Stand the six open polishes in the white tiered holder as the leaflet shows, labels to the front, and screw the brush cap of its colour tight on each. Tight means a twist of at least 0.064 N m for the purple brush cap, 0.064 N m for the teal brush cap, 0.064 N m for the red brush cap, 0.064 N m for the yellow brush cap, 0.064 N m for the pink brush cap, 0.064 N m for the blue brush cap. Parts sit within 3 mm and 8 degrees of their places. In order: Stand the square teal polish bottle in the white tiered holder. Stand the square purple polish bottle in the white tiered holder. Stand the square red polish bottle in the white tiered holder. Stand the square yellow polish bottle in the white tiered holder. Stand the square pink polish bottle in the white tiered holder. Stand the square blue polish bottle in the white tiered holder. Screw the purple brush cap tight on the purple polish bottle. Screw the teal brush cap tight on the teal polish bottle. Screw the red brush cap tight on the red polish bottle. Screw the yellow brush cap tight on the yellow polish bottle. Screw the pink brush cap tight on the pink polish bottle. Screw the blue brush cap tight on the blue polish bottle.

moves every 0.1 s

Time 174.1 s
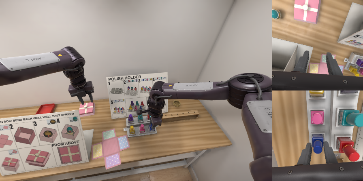C543 R526659340500600499468500595028e584556309 L430623358500600500595500531040e411532287

R500499499501443500500e492488503
R501499499500443500500
R501499499500444500500
R500499499500444500500e490486503
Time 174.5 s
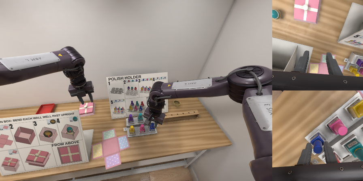C543 R526658340500600500407500536028e582550310 L430623358500600500595500531040e411532287

R500499499500443500500
R500499499500443500500e493493502
R500499499500443501500
R500499499500443501500e497501501
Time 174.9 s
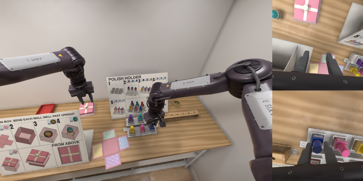C543 R526659340500600500412500452028e579546311 L430623358500600500595500531040e411532287

R500499499501444500500e501505500
R501500499501451500500
R501499499500460500472
R500499499500477500500
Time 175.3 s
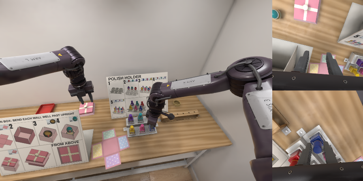C543 R526658340500600500469500405028e579544311 L430623358500600500595500531040e411531287

R500499499500493500500
hold
R500499499500500500500
hold
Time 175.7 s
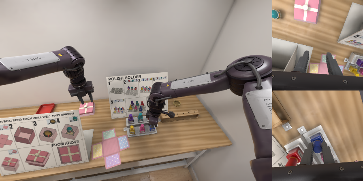C543 R526658340500600500475500403019e578544311 L430623358500600500595500531040e411531287

hold
hold
R500500499500517500500
R500500499500535500500
R501500499500547500500
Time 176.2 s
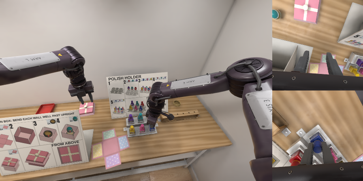C543 R526658341500600500451500413019e580546311 L430623358500600500595500531040e411531287

R501500499500554500500
R500500499500556500500
R500500499500557500500
R500500499500557500500
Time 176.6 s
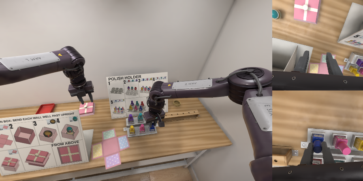C543 R526658341500600500402500479019e583553310 L430623358500600500595500531040e411531287

R500500498500557500500
R500500498500556500500e501510499
R500500499500557500500
R500500499500557500500
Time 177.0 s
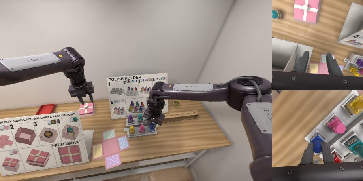C543 R526660341500600500421500562019e585559309 L430624358500600500595500531040e411532287

R500500498500557500500
R500500499500557500500
R500500499499556500500e498509500
R500500499500556500500
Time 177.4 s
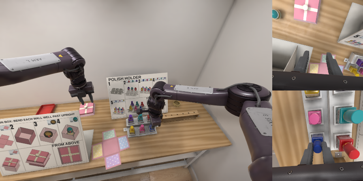C543 R526659341500600500486500599019e587564308 L430624358500600500595500531040e411532287

R500500498500557500500e499504500
R500500499500557500500e497501501
R500500499499557500500
R500500499500557500500e497502501
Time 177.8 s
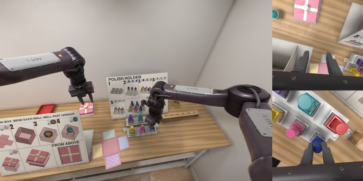C543 R526659341500600500575500566019e587566307 L430624358500600500595500531040e411532287

R500500499500556500500
R500500499500551500500e498505500
R500500498500541500500
R500500498500524500500
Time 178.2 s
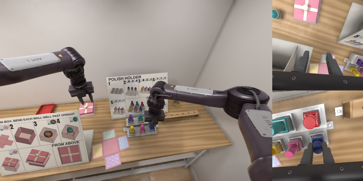C543 R526659341500600500600500505020e587567307 L430624358500600500595500531040e411532287

hold
hold
hold
R500500499500501500515
hold
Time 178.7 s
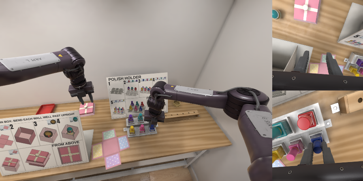C543 R526659341500600500600500492020e587568307 L430624358500600500595500531040e411532287

hold
hold
R500499499
hold
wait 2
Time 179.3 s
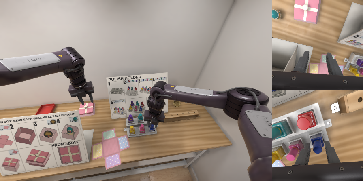C543 R526659341500600500600500491035e587568307 L430624358500600500595500531040e411532287

R500491499
R501481498500499500500e501486502
R507472491500496500500e507471501
R513467483500493500500e515463496
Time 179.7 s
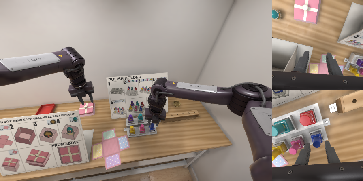C543 R526654340500600500600500493035e589561306 L430624358500600500595500531040e411532287

R520468474500491500500e522465489 Le504503503
R525471468500489500500e527467483
R527475466499489500500e526471480
R525479469499491500500e524479479
